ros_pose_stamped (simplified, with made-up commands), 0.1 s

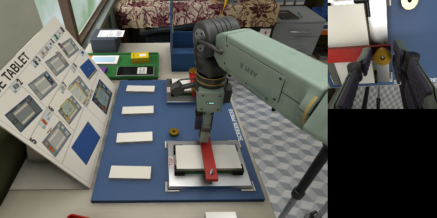R 579 -159 899, 0 0 -100, -34 -94 0, 34. Camera 792 234 1333, -20 -74 -64, -96 27 -1
pose: {position: {x: 0.5789, y: -0.1586, z: 0.8993}, orientation: {x: 0.985, y: -0.171, z: -0.001, w: 0.000}}
gripper: {position: 0.0341}

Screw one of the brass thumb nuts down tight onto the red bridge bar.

pose: {position: {x: 0.5794, y: -0.1568, z: 0.8992}, orientation: {x: 0.995, y: 0.104, z: -0.001, w: 0.001}}
